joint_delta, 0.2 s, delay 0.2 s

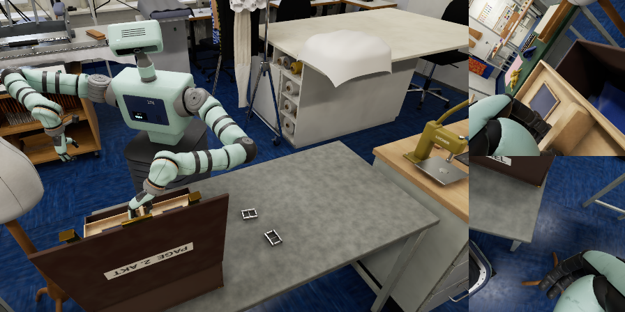R joints 100 81 -83 130 135 -98 92, 330 -207 241, -61 -7 -79, 78 9 -62, 34, tips 12 16 104, 18 63 105, 3 63 105. L joints 57 64 -38 103 99 -76 15, 545 219 212, 12 8 -99, -65 76 -2, 6, tips 12 -29 104, 17 -47 105, 4 -48 105. Torso joints 257. Base. Camera 1057 682 935, -76 -24 -61, -29 96 -2

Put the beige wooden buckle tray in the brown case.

R500500500500500500500501t500500500 L515471511356540500366494t505466480i499525486m501512494 B500500500
